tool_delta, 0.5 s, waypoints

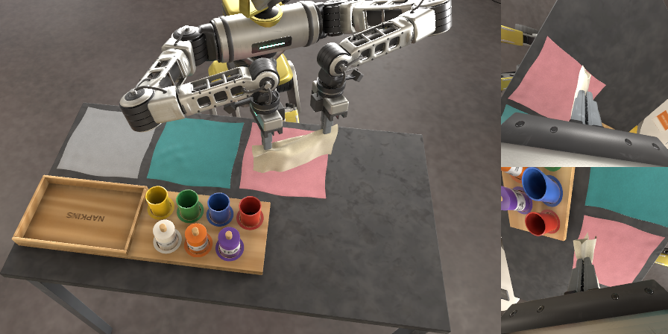R 42 837 648, 6 99 -16, -31 17 93, 2. L 201 836 700, 5 99 -15, 32 -16 -94, 2. Base. Camera 1003, 0 82 57, 100 0 0

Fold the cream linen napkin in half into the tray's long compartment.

R515502499501500498499 L485492499499500497501
